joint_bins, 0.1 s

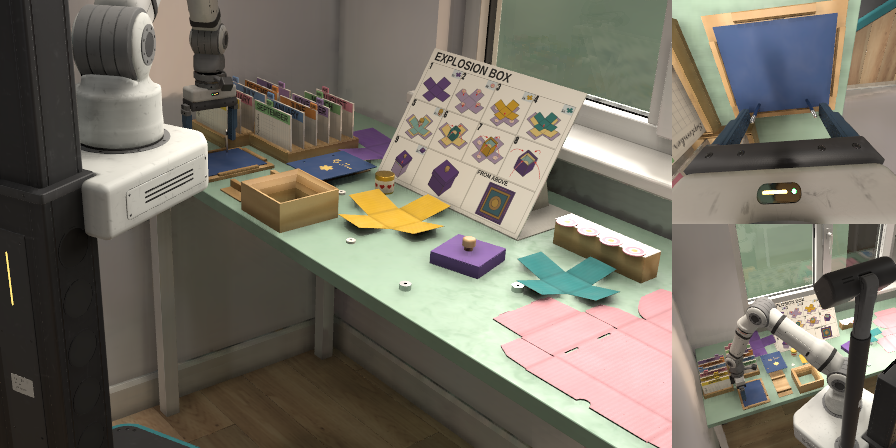R joints -19 54 101 1 27 -46, 563 177 22, -2 0 -100, -90 43 2, 99. Torso joints 576. Base. Camera -1118 -1030 713, 81 43 -40, 47 -88 3

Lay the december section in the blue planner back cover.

128 125 128 128 130 128 230 128 128 128 128
